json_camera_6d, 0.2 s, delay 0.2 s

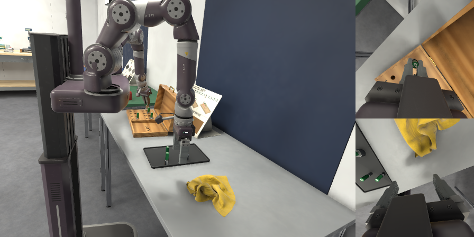R 7 133 850, -10 94 34, 23 35 -91, 94. L -229 -120 1658, 12 75 65, 87 23 -43, 15. Base. Camera 562, 9 -94 -34
{"right": {"position": [0.007, 0.133, 0.850], "rotation": [0.969, 0.011, 0.248, 0.229, 0.350, -0.908], "gripper": 0.094}, "left": {"position": [-0.229, -0.120, 1.658], "rotation": [0.476, -0.621, 0.623, 0.871, 0.233, -0.432], "gripper": 0.015}, "base": [0.000, 0.000, 0.000]}

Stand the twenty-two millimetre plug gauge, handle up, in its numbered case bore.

{"right": {"position": [0.007, 0.133, 0.850], "rotation": [0.969, 0.011, 0.248, 0.228, 0.351, -0.908], "gripper": 0.094}, "left": {"position": [-0.230, -0.115, 1.659], "rotation": [0.471, -0.624, 0.623, 0.874, 0.238, -0.422], "gripper": 0.000}, "base": [0.000, 0.000, 0.000]}
